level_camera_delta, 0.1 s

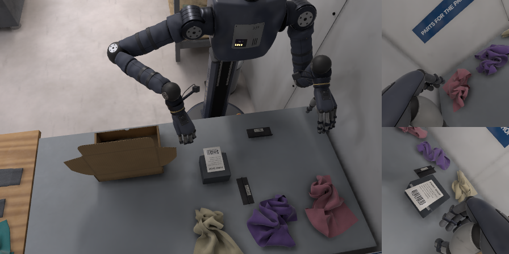R 13 1036 548, 0 100 0, 51 0 -86, 21, tips 15 29 124, 21 64 125, 4 64 126, -13 65 121, -28 67 109. L 524 944 573, 4 97 -25, -15 26 95, 96, tips 15 12 123, 21 -106 124, 4 -106 125, -13 -107 122, -28 -104 102. Base. Camera 1196, 2 87 49, 100 -3 0

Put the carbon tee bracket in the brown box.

R529500495499493500501m500500500r500500500l500500500 L500500500
